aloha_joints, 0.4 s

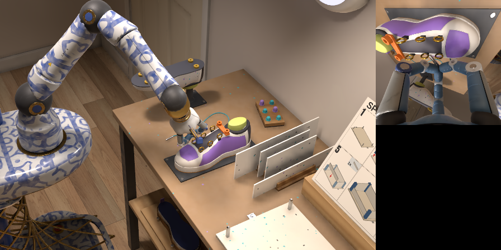R joints 4 35 -50 104 62 66 124, 491 -228 109, 37 28 -89, -86 46 -21, 0, tips 0 -9 132, 11 5 132, -3 2 133. Torso joints 467. Base. Camera -128 -1460 1313, 34 69 -65, 90 -43 2
[0.066, 0.616, -0.872, 1.819, 1.074, 1.157, 2.156, 0.00, 0.000, -0.009, 0.132, 0.011, 0.005, 0.132, -0.003, 0.002, 0.133, 0.467, 0.000, 0.000, 0.000]

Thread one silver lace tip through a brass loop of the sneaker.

[0.124, 0.665, -0.837, 1.841, 1.192, 1.175, 2.286, 0.00, 0.000, -0.001, 0.126, -0.002, -0.001, 0.123, 0.009, -0.005, 0.123, 0.467, 0.000, 0.000, 0.000]
